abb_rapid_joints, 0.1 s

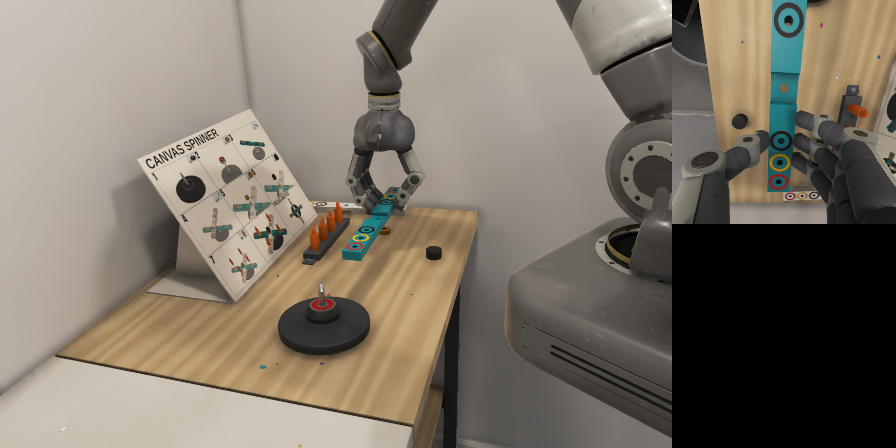R joints 2 30 -7 103 -8 54 -60, 604 -75 129, 3 1 -100, 84 54 3, 27, tips 0 -29 175, 30 21 178, 0 21 178, -30 20 178. Torso joints 758. Base. Camera -157 606 508, 74 -55 -39, -61 -79 -6
MoveAbsJ [2.3,29.6,-7.4,103.1,-8.3,53.8,-59.5], vmax, fine, tool0;
g_MoveTo 26.6;
Set_thumb [0.0,-29.1,175.5];
Set_index [30.3,21.0,178.2];
Set_middle [0.0,20.7,177.6];
Set_ring [-30.3,20.2,177.8];
Set_torso [758.5];
Set_base [0.0,0.0,0.0];

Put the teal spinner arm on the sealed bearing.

MoveAbsJ [-3.4,25.6,-6.7,108.5,-8.7,52.5,-52.6], vmax, fine, tool0;
g_MoveTo 12.0;
Set_thumb [0.0,-10.9,169.6];
Set_index [30.3,10.8,174.9];
Set_middle [0.0,12.0,174.9];
Set_ring [-30.3,10.5,174.8];
